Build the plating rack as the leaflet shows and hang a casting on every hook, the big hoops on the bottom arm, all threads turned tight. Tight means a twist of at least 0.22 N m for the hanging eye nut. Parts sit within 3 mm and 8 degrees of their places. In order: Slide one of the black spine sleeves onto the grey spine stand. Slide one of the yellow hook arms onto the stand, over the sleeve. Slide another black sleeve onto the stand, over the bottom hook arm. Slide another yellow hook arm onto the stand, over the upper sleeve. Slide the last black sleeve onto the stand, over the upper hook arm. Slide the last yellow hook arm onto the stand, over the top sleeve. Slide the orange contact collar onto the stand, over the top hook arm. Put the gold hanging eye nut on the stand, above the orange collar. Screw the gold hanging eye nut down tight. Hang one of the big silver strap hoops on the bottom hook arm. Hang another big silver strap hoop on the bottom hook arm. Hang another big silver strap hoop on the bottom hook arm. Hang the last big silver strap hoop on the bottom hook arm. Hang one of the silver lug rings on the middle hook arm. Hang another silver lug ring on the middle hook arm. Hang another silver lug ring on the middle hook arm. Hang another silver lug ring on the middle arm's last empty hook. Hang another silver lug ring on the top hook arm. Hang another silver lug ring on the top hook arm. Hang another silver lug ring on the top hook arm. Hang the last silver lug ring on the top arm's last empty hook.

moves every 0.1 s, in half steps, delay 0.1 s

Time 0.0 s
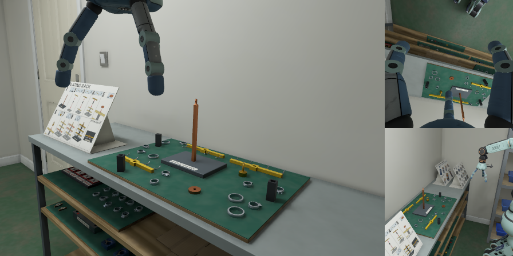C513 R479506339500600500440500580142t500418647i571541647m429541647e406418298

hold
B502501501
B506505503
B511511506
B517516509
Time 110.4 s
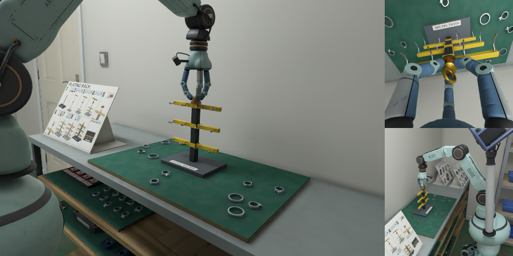C513 R506525470500600500495500600021t500482647i517509646m484510646e445436413

R501498502500618500500
R501498502500616500500
R501498502500618500500
R501498502500618500500
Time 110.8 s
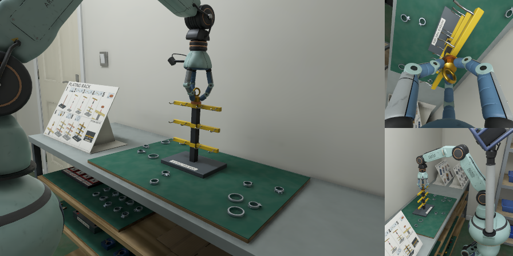C513 R506525470500600500574500567021t500482647i517509646m484510646e445436413

R503498501500620500500
R503498501499616498500
R503498501499618498500
R503498501500620500500i473488483m524484483
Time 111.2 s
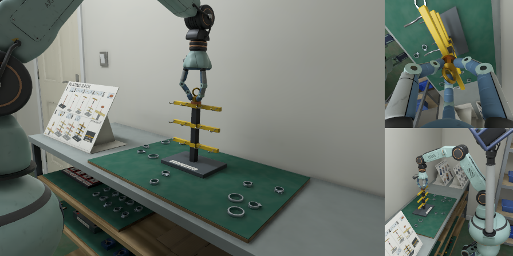C513 R506525470501600499596499472021t500483647i517509646m483510646e446436413

R503498501500618500500
R503498501500618500500
R502498499499618498500
R502498499499616498500
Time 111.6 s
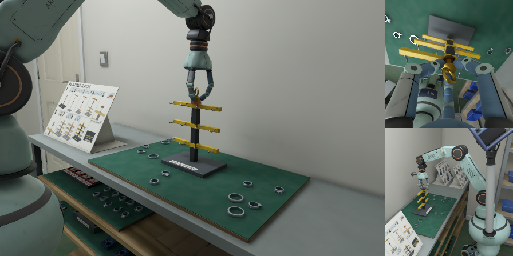C513 R506525470500600499548500412021t500483646i516509646m483509646e446437413

R502498499500618500500
R501498497500616500500
R501498497500610500500
R499498498500570500500
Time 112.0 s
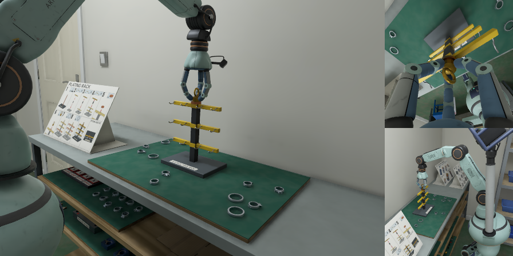C513 R506525470500600500462500408021t500483646i516510646m483509646e446437413

hold
R500498500
hold
Rt500517492i480490488m520488488
R499498498500496500500t500506498i493496497m507496497
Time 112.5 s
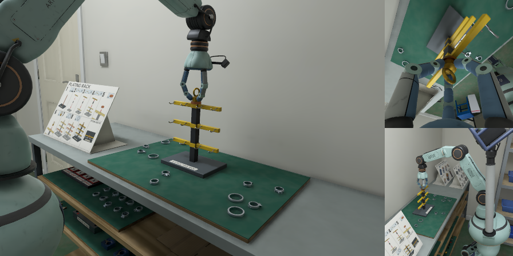C513 R506525470499600500444500417021t500483646i516510646m483509646e446437413

R499498498500486500500t500499500i501500500m499500500
R500498500500446500500t500497500i503502500m498502500
R500500500500404500500t500496500i504502500m497503500
R500500500500386500500t500491499i508504500m494505500
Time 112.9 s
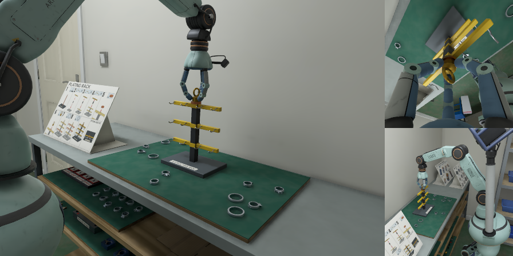C513 R506525470500600500461500408026t500480647i518511646m480510647e446437413

R500500500500382500500i506503500
R500500500500384500500t500495500m497502500
R499502498500382500500t500499500i501500500
R499502498500382500500m501500500
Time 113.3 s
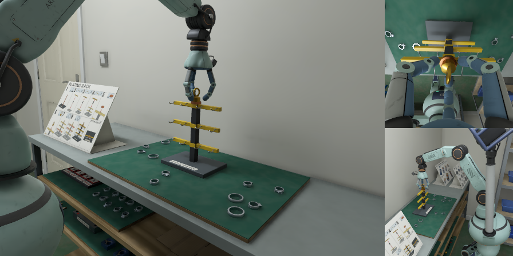C513 R506525470500600499547499412041t500472646i524514646m475514647e446437413

R500500500500380500500
R500500500500382500500
R500500500501382502500
R500500500501382502500
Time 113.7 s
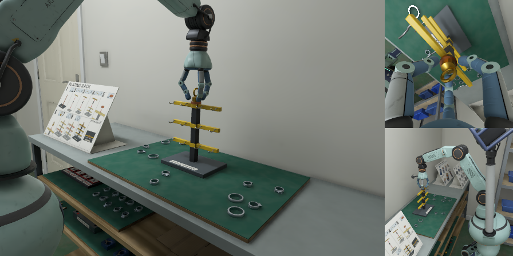C513 R506525470501600499598499481040t500472647i524514646m476514647e446436413

R500500500500382500500
R500500500500384500500
R500500500500384500500
R500500500500384500500
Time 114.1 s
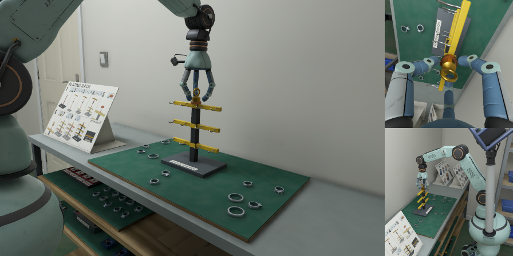C513 R506525470501600500575499566040t500472647i524514646m476514647e446436413

R500500500500384500500
R500500500500384500500
R500500500500384500500
R500500500500384500500
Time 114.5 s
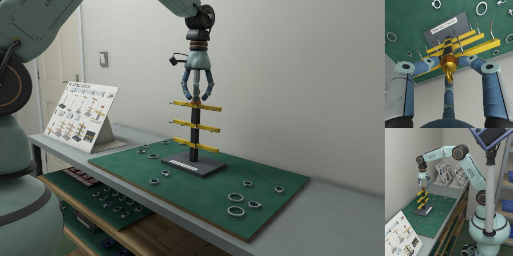C513 R506525470500600501485499599040t500472647i524514646m476514647e446436413

R500502500500382500500
R500502500500384500500
R500500500500382500500
R500498500500384500500
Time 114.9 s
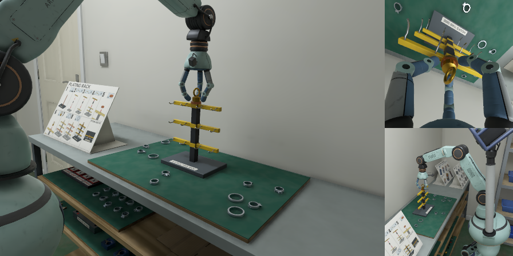C513 R506525470500600501419500559040t500472647i524514646m476514647e446436413

R500500500500390500500
R500500500500432500500
R500500500500478500500
hold
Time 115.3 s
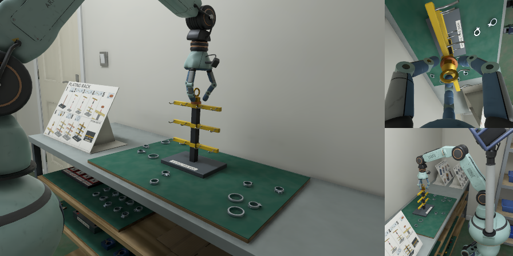C513 R506525470499600500401499489040t500472647i524514646m476514647e446437413

hold
Rt500506500i495498500m505497500
Rt500512500i490495500m511494500
Rt500512500i490495500m511494500
Rt500502499i497498499m503498498
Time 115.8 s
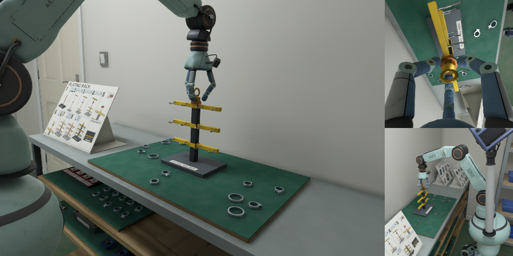C513 R506525470499600500401499488026t500480647i519511647m482511647e446437413

R500500500t500506496i491495495m511493494
R500500500t500513492i483490489m518489488
hold
Ri484491491
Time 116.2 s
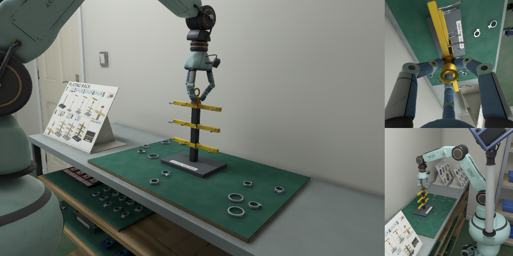C513 R506525470499600500401499488022t500481645i517509645m483510646e446437413

R500496500500508500500
R500496500500548500500
R500498500500590500500i484492491
R500498500500606500500t500513494i482492490m518489489
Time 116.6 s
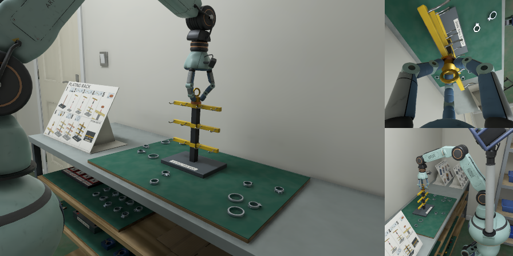C513 R506525470499600500403499523022t500481645i517509645m484510646e446437413

R500496500500614500500
R500496500500614500500t500515492i480490488m520487487
R500498500500614500500t500517491i477489486m522486485
R500498500500614500500t500518491i476488485m523485484
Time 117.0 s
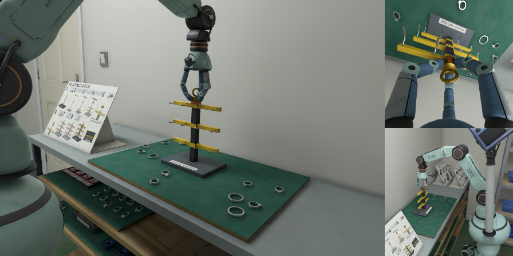C513 R506525470500600501445499584022t500481645i517509645m484510646e446436413

R500496500500612500500
R501496502500614500500i476489485
R501498502500612500500
R500498500500612500500
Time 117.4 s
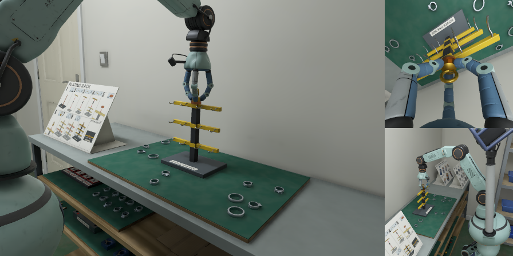C513 R506525470500600501527499596022t500481645i517509645m484509646e446436413

R500496500500614500500
R502496499500612500500
R502498499500612500500
R500498500500612500500
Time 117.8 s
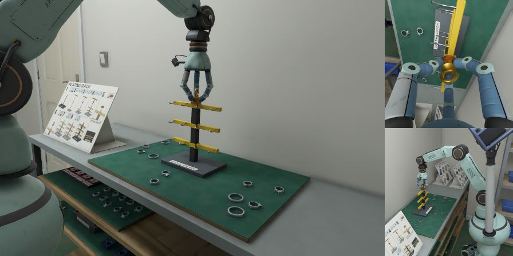C513 R506525470501600500591499541022t500481645i517509645m484509646e445436413

R500496500500610500500
R502496499500588500500
R502498499500566500500t500513494i482493491m516489490
R500496500500558500500m517489490
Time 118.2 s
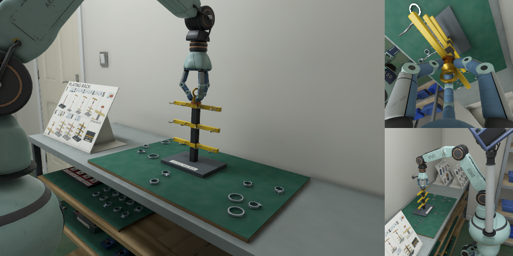C513 R506526470500600500595499470022t500481645i517509645m484509646e446436413

R500496500500556500500t500515492i479492488m519487488
R502498499500556500500t500518491i476490486m521485486
R502498499500556500500t500519490i475490485m522484485
R503496501498556501500
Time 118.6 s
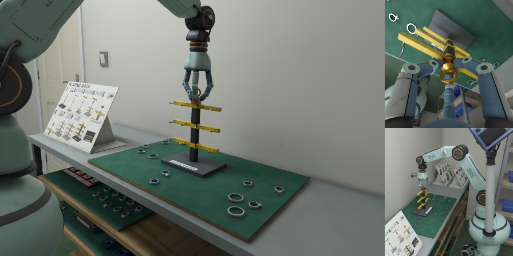C513 R506526470500600500574500433022t500481645i517508645m484510646e446436413

R503496501498556501500
R502498499499558498500
R500496500499558498500i475494486m520480485
R500496500500556500500i474495486m519479485
